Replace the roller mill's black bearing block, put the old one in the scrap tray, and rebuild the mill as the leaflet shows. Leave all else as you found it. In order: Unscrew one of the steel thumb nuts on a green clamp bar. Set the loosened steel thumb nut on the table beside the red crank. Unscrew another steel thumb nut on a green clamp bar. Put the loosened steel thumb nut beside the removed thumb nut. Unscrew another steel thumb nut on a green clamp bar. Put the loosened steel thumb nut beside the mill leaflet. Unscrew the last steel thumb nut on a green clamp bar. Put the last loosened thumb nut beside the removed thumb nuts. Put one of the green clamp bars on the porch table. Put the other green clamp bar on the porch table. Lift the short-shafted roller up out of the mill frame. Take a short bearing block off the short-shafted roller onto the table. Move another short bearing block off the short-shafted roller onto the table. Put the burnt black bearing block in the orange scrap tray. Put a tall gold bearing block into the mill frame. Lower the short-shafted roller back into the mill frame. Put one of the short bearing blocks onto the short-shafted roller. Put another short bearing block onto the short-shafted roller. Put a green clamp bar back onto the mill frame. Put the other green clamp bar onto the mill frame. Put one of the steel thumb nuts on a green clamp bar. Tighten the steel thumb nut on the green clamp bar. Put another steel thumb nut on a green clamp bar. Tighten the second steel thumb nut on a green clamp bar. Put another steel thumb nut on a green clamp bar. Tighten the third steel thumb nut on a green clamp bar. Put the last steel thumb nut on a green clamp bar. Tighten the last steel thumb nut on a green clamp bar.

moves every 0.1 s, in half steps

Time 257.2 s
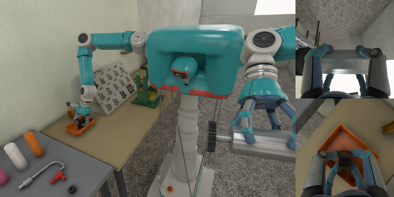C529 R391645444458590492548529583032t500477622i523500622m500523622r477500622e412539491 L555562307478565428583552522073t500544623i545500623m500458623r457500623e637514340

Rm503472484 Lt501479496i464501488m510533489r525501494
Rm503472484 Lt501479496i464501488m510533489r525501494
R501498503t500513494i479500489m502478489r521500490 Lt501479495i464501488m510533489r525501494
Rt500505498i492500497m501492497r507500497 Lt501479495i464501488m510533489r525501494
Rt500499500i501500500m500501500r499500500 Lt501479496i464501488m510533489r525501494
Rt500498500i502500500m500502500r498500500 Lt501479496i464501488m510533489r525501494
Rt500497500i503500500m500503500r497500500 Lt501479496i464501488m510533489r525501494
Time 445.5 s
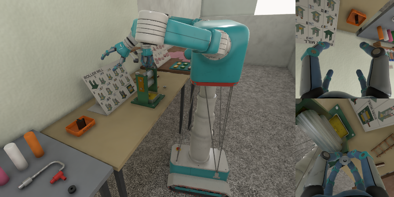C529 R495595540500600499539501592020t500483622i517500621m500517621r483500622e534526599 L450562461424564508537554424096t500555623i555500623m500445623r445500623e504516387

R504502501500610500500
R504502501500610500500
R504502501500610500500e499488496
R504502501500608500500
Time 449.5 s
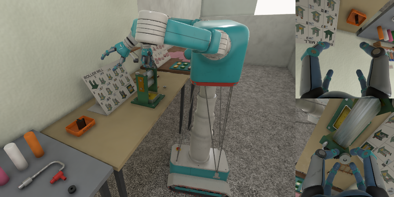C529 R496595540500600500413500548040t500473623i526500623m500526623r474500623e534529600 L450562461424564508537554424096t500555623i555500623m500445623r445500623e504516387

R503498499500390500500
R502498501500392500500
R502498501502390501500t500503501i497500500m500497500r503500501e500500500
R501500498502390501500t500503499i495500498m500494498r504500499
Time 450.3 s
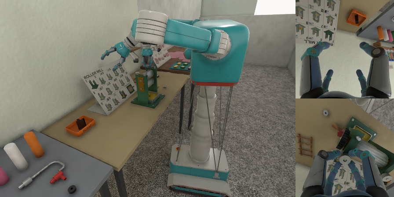C529 R496595540500600500430500428030t500478623i522500623m500521623r478500623e534531600 L450562461424564508537554424096t500555623i555500623m500445623r445500623e504516387

Rt500504500i495500500r504500500
Rt500505498i494500497m500493497r506500497
Rt500509496i488500494m500487494r513500494
R502498501500508500500t500513493i482500490m500480489r519500490
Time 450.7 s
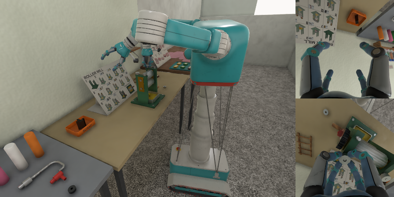C529 R495595540500600500432500427022t500482623i518500622m500518623r482500622e534531600 L450562461424564508537554424096t500555623i555500623m500445623r445500623e504516387

R503498499500546500500t500512494m500481490r517500491
R503498499500586500500
R502498501500606500500e501488498
R502498501498608499500
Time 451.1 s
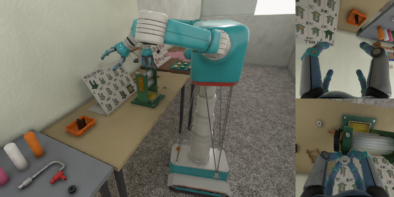C529 R495595540500600500404500471021t500483622i517500622m500517622r483500622e534530599 L450562461424564508537554424096t500555623i555500623m500445623r445500623e504516387

R502496501497610501500
R502498501499610502500
R503498499500610500500
R503498499498610499500
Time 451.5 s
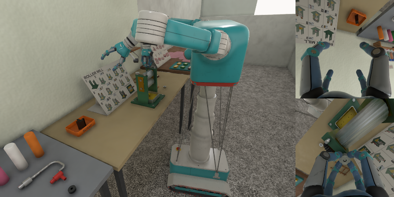C529 R495595540500600500413500550021t500483622i517500622m500517622r483500622e534529599 L450562461424564508537554424096t500555623i555500623m500445623r445500623e504516387

R502498501497610501500
R502498501499610502500e501488498
R502498501500612500500
R502498501500610500500
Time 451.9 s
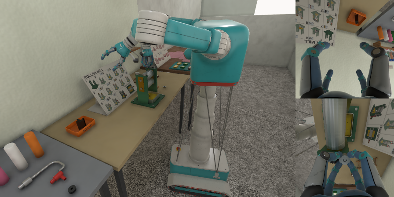C529 R495595540500600500477500597021t500483622i517500622m500517622r483500622e534527599 L450562461424564508537554424096t500555623i555500623m500445623r445500623e504516387

R502498501500608500500
R502498501499610502500
R502498501499612502500
R502498501497610501500e503484499
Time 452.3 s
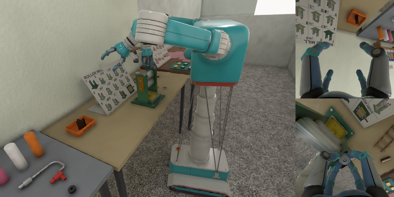C529 R495595540500600500555500584021t500483622i517500622m500517622r483500622e534526599 L450562461424564508537554424096t500555623i555500623m500445623r445500623e504516387

R502498501498610499500
R502498501500610500500
R504498501500610500500
R504498501500608500500
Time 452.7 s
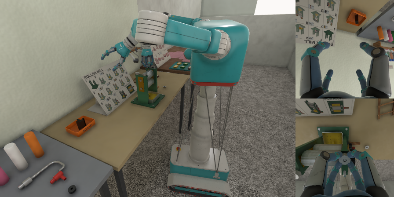C529 R495595540500600500598500518021t500483622i517500622m500517622r483500622e534524598 L450562461424564508537554424096t500555623i555500623m500445623r445500623e504516387

R504498501500610500500
R504498501500610500500
R504498501499610502500
R504498501500610500500
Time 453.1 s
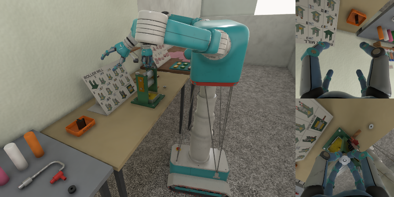C529 R495595540500600500581500441021t500483622i517500622m500517622r483500622e534522598 L450562461424564508537554424096t500555623i555500623m500445623r445500623e504516387

R504498501500612500500e500484494
R504498501500610500500
R504498501500610500500
R504498501500602500500t500509495i488500494m500486493r512500494
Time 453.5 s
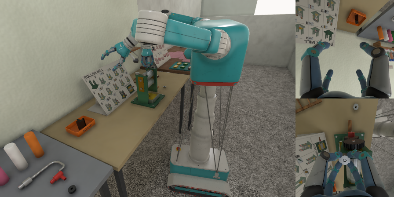C529 R495595540500600500512500401021t500483622i517500622m500517622r483500622e534519596 L450562461424564508537554424096t500555623i555500623m500445623r445500623e504516387

R504498501500566500500t500503499i496500498m500495498r504500498
R504498501500526500500t500499500i501500500m500501500r499500500
Rt500498500i502500500m500502500r498500500
R504498499500490500500t500497500i503500500m500503500r497500500
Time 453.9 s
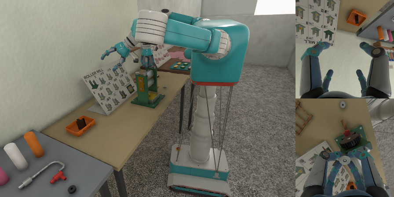C529 R495595540500600500483500402024t500482622i519500622m500519623r481500622e534518596 L450562461424564508537554424096t500555623i555500623m500445623r445500623e504516387

R503498499500452500500t500496500i504500500m500503500r496500500
R503498499500414500500t500494501i506500501m500507500r493500501
R500498500500394500500t500494501i505500501m500506500
R502500501502390501500i504500500m500504500
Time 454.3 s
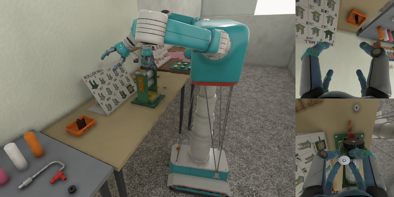C529 R496595540500600500536500407036t500476623i524500623m500525623r475500623e534520597 L450562461424564508537554424096t500555623i555500623m500445623r445500623e504516387

R503498499502392501500t500498500i503500500e499508502
R503498499500392500500
R501498498500392500500
R500498500500392500500
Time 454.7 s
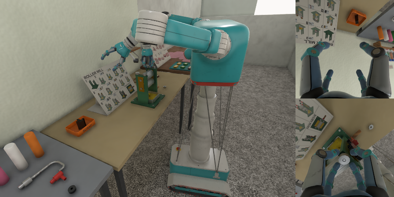C529 R496595540500600500592500461039t500474623i526500623m500526623r473500623e534523598 L450562461424564508537554424096t500555623i555500623m500445623r445500623e504516387

R502498501502390501500e498506499
R503498499502390501500
R503498499500390500500
R502498501500390500500
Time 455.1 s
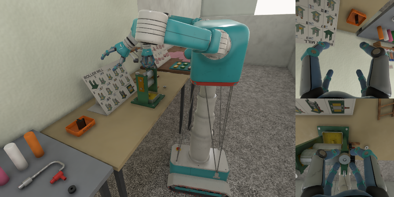C529 R496595540500600500595500531039t500474623i527500623m500526623r473500623e534525598 L450562461424564508537554424096t500555623i555500623m500445623r445500623e504516387

R502498501502392501500
R503498499502390501500
R503498499501390498500e500502500
R502498501501392498500
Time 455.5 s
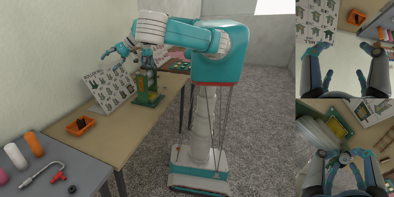C529 R496595540500600500544500590039t500474623i527500623m500526623r473500623e534526599 L450562461424564508537554424096t500555623i555500623m500445623r445500623e504516387

R500498500500390500500
R501498498500390500500
R503498499500390500500
R502498501502390501500
